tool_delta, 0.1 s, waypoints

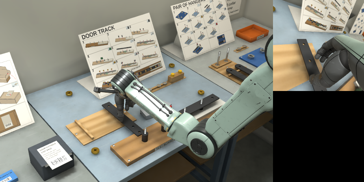R -23 906 1143, -1 100 0, 15 0 99, 51, tips 19 21 149, 31 91 150, 8 92 150, -13 48 79. Base. Camera 1812, 2 57 82, 100 -4 0

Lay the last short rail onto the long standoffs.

R500500500500499553501t500500500i501501500m500500500r500500500 B499500501
